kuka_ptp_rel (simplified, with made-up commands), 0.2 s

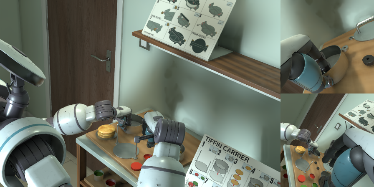R joints 41 60 23 131 108 -78 -13, 494 -291 1224, 22 36 -91, 47 77 42, 33, tips 22 31 153, 34 84 154, 9 85 154. L joints 57 31 -36 113 -2 -88 57, 782 199 907, 29 11 -95, -89 -33 -31, 2, tips 21 -46 153, 30 -67 155, 6 -70 154. Torso joints 456. Base. Camera -379 -1217 2075, 58 66 -47, 77 -63 7

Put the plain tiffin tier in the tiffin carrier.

R: PTP_REL {A1 -0.03, A2 -0.01, A3 0.07, A4 0.03, A5 0.01, A6 -0.02, A7 0.01}
R: GRIP(33.1)
L: GRIP(0.0)
L: SET_thumb({thumb_x 2.2, thumb_y -12.3, thumb_z -5.6})
L: SET_index({index_x -0.9, index_y 9.1, index_z -4.0})
L: SET_middle({middle_x 0.9, middle_y 4.7, middle_z -2.0})
